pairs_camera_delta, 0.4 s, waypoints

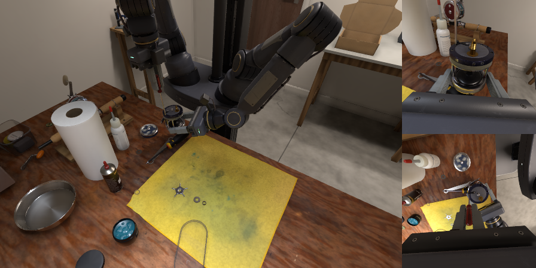R -131 -149 673, 9 74 67, 64 -55 53, 11. L -88 -38 800, -90 8 42, 27 -66 70, 69. Base. Camera 594, 0 -73 -69

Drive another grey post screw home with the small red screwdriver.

R: position x=+3 y=+0 z=+2 rotation rx=+4.8 ry=+41.4 rz=+37.4 grip=-11 | L: position x=+0 y=-1 z=-1 rotation rx=-0.1 ry=-0.3 rz=+0.3 grip=-10 | base forward=+0 left=+0 turn_left=+0.0
